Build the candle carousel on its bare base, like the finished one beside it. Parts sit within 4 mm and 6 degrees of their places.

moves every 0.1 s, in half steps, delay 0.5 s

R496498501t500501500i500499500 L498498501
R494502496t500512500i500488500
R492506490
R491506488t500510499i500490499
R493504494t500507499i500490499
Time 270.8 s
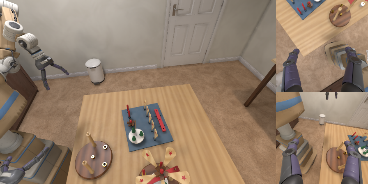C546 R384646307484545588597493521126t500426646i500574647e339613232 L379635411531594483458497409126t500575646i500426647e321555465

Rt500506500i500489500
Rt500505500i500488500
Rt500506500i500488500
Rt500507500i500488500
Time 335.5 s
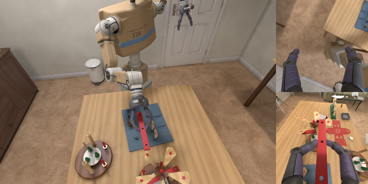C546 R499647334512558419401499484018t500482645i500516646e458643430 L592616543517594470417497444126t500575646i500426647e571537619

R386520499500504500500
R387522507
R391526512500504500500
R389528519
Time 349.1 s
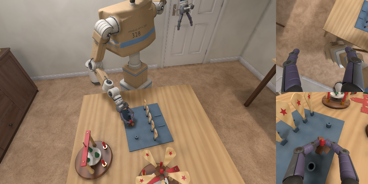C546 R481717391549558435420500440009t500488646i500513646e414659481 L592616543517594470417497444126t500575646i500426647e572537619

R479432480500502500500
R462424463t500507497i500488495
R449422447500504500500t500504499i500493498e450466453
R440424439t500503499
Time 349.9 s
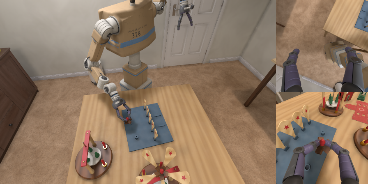C546 R475701386548558434419499441008t500488645i500513646e408655478 L592616543517594470417497444126t500575646i500426647e572537619

R437434436501504502500
R437434436
R436434433500504500500
R436436434501504502500e485446450
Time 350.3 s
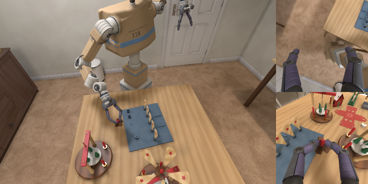C546 R462686372546558433418499443009t500487646i500513646e398647466 L592616543517594470417497444126t500575646i500426647e572537619

R436436433499504503500e488442451
R433438431499504503500
R434444433499504503500
R440458439500504500500
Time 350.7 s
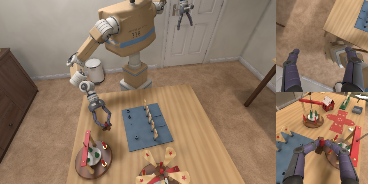C546 R449672358544558432417499445009t500487646i500513646e392636455 L592616543517594470417497444126t500575646i500426647e572537619

R448474449500506500500t500505498i500493497
R467498470t500506498i500492497
R484514487499502503500
R495512498
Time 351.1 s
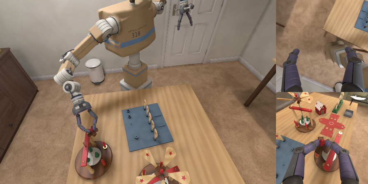C546 R435660343542559431415498447009t500487646i500513646e390625444 L592616543517594470417497444126t500575646i500426647e572537619

R499502503t500504498i500494497
hold
hold
hold
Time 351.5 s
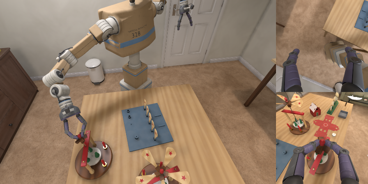C546 R426657333540559430414499449008t500488646i500513646e391617437 L592616543517594470417497444126t500575646i500426647e572537619

hold
R502496506
hold
R500496506
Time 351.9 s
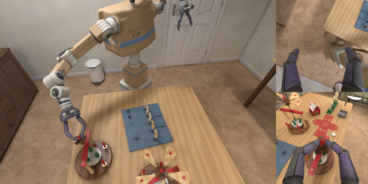C546 R425659333540559430414498449009t500488646i500513646e392617436 L592616543517594470417497444126t500575646i500426647e572537619

hold
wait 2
R501498502500498500500
R501502502501496497500
R501504502501496497500
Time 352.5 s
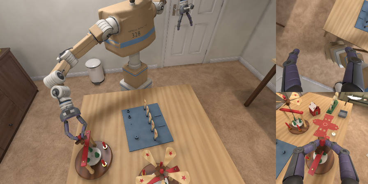C546 R425659333540559430414498449009t500488645i500513646e392617437 L592616543517594470417497444126t500575646i500426647e572537619

R500506504
R500504504
R499502503
R499504503
R500506504
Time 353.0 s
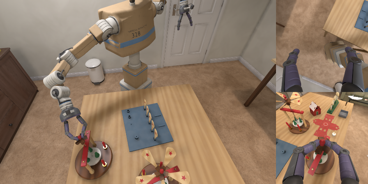C546 R426659333541559431415499448009t500488645i500513646e392617436 L592616543517594470417497444126t500575646i500426647e572537619

R500508504
R501506502
R501506502
R500504504
